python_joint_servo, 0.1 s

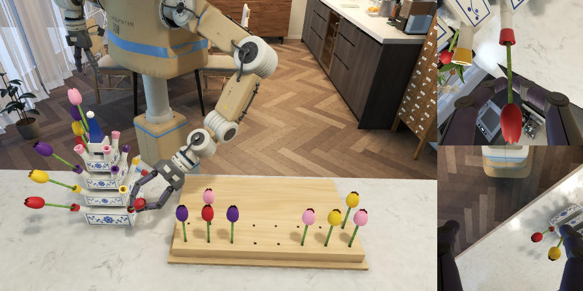R joints 116 -16 -90 87 -84 26 104, 282 37 340, 0 0 -100, 0 100 0, 126, tips 0 -74 146, 0 74 147. L joints 28 81 -84 95 23 0 35, 426 481 136, 83 -21 -52, -21 73 -65, 3, tips 0 10 147, 0 -10 147. Torso joints 743. Base. Camera 678 1019 714, -59 -57 -57, -69 73 0
right.servo_j([2.029, -0.276, -1.566, 1.518, -1.466, 0.445, 1.819])
right.gripper.move(0.126)
right.move_thumb(0.000, -0.074, 0.146)
right.move_index(0.000, 0.074, 0.147)
left.servo_j([0.492, 1.409, -1.469, 1.654, 0.409, -0.003, 0.606])
left.gripper.move(0.003)
left.move_thumb(0.000, 0.010, 0.147)
left.move_index(0.000, -0.010, 0.147)
torso.move(0.743)
base.move(0.000, 0.000, 0.000)

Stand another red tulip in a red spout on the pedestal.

left.gripper.move(0.011)
left.move_thumb(0.000, 0.017, 0.146)
left.move_index(0.000, -0.017, 0.147)
